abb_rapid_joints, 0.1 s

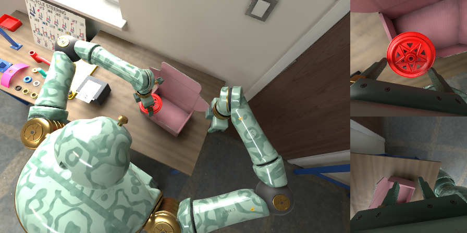R joints 133 45 -96 105 -110 122 -101, 497 -213 1008, -1 -1 -100, -88 -47 1, 50. L joints 120 31 -97 116 132 -102 83, 455 93 894, 0 0 -100, -53 -85 0, 109. Torso joints 184. Base. Camera 191 -155 1641, 36 12 -93, 53 -84 10
T_ROB_R: MoveAbsJ [132.7,45.5,-95.8,105.0,-110.4,122.4,-100.5], vmax, fine, tool0;
T_ROB_R: g_MoveTo 49.9;
T_ROB_L: MoveAbsJ [119.7,30.6,-97.5,115.5,132.3,-101.9,83.3], vmax, fine, tool0;
T_ROB_L: g_MoveTo 108.8;
Set_torso [184.4];
Set_base [0.0,0.0,0.0];

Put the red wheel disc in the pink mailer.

T_ROB_R: MoveAbsJ [132.7,45.5,-95.8,105.1,-110.5,122.4,-100.5], vmax, fine, tool0;
T_ROB_L: MoveAbsJ [119.3,40.7,-96.7,123.1,132.5,-104.6,77.3], vmax, fine, tool0;
T_ROB_L: g_MoveTo 106.3;
Set_base [0.0,-0.1,0.0];
